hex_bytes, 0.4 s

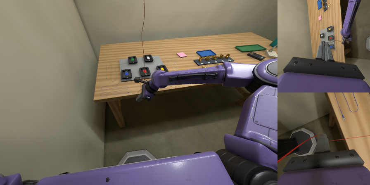R 0 495 329, -49 87 2, 3 0 100, 0. L -9 -65 276, 40 69 60, -12 69 -71, 3. Camera 537, 0 79 61, 100 0 0

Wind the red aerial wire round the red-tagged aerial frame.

800800800800800800FF5800800800800800800FF6
